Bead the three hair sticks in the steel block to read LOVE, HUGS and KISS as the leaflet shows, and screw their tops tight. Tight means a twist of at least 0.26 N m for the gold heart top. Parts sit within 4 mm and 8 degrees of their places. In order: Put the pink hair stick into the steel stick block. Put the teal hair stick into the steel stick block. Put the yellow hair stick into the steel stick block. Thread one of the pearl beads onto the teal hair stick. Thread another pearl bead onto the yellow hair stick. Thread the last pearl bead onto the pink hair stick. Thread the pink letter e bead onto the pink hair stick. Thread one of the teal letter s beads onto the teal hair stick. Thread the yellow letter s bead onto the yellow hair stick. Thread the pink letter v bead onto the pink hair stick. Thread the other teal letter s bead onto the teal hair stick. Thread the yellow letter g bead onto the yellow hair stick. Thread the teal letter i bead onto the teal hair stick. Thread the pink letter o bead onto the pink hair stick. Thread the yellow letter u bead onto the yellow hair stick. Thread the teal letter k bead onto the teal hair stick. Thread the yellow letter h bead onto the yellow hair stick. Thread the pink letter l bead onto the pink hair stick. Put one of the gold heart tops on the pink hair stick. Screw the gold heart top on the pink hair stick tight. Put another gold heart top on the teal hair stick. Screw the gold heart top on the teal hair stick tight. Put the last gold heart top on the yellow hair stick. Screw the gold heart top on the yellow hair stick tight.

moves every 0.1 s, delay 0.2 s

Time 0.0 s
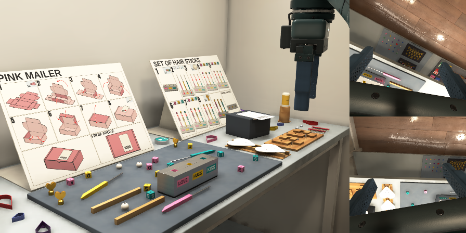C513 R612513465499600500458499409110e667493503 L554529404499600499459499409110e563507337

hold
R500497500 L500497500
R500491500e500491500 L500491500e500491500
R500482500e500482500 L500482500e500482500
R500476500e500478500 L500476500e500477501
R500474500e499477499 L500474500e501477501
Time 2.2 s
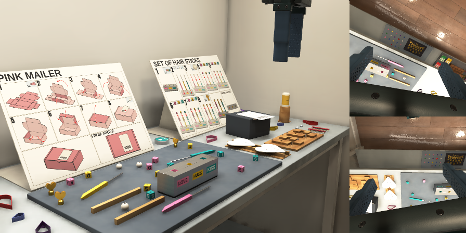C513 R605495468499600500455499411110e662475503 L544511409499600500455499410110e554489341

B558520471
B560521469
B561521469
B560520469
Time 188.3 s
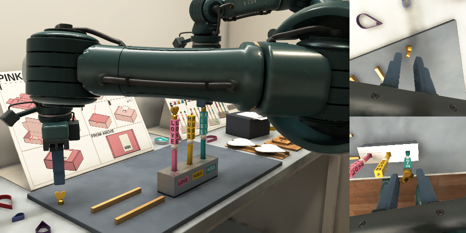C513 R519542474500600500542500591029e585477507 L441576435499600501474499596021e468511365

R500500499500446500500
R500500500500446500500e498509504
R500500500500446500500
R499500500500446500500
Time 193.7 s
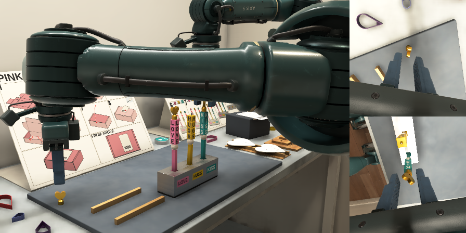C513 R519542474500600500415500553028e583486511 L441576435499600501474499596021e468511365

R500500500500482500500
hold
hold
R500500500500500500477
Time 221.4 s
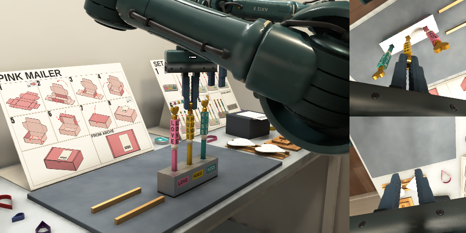C513 R531537518500600500426500567025e605491521 L509543464500600499400500494006e480488395

L500502500500546500500
L500502500500545500500
L500502500500540499500e498506500
L500502500500533499514
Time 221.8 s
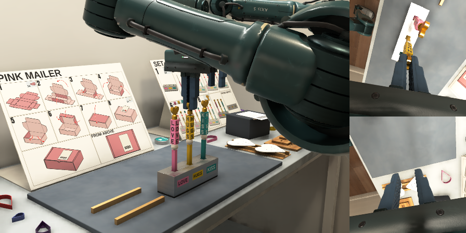C513 R531537518500600500426500567025e605491522 L509543464499600499420500560006e479491395

L500502500500519500509
hold
hold
L500499500500497500513
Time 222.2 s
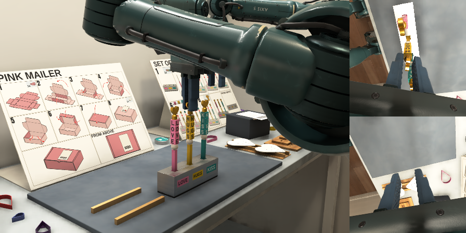C513 R531537518500600500426500567025e605491522 L509544464500600499456501590015e479493395

L500499500500477500500
L500499500500456500500e502492499
L500500500500448500500
L500500500500446501500
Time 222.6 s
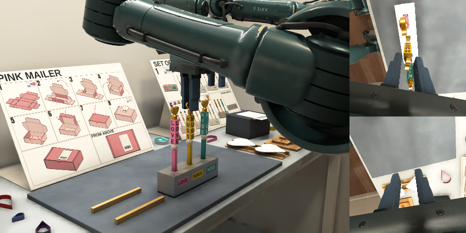C513 R531537518500600500426500567025e605491522 L509544464500600499443500582025e479493395

L500500500499446501500e503490499
L500500500499446500500
L500499500500446500500
L500500500500446500500e504489498
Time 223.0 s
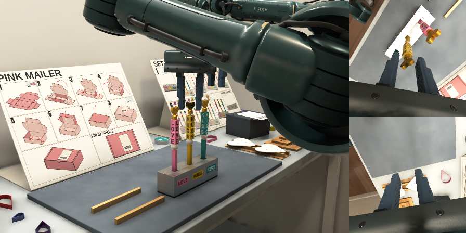C513 R531537518500600500426500567025e605491522 L509544464499600499401499515028e480489395

L500500500500446500500
L500499500500446500500
L500499500499446500500e505488499
L500500500499446500500
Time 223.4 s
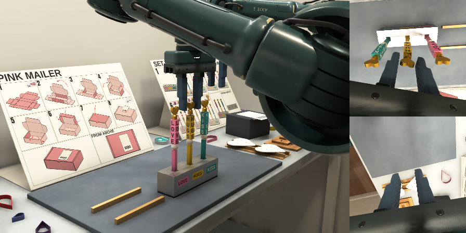C513 R531537518500600500426500567025e605491522 L509544464500600499422499437028e481484394

L500499500500446501500
L500500500500447501495e507487499
L500500500500456500500
L500500501500467500500
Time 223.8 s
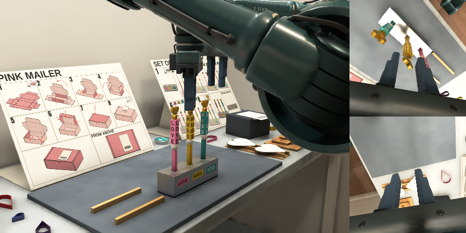C513 R531537518500600500426500567025e605491522 L509543464500600500494499400028e483479394

L500500500500482500500
hold
hold
L500500500500500500477
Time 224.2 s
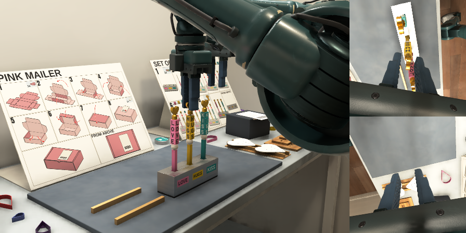C513 R531537518500600500426500567025e605491522 L509543464500600500543500410023e485476394

hold
hold
hold
hold
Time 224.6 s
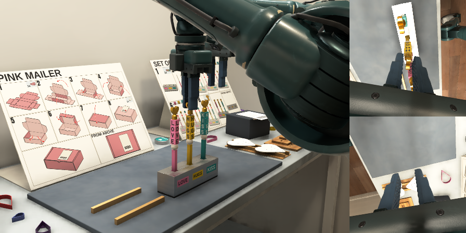C513 R531537518500600500426500567025e605491522 L509543464500600500544500410011e485476393

hold
L500500500500504500500
L500501500500523500500
L500501500500544500500e495509501
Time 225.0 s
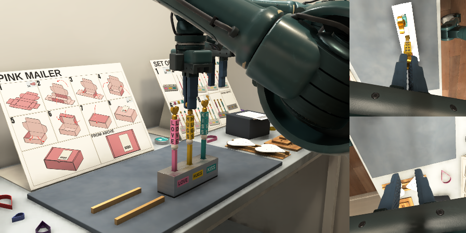C513 R531537518500600500426500567025e605491522 L509543464500600500544500410005e485476393

L500501500500553500500
L500501500500554499500
L500501500500554499500e495511501
L500501500500554500500
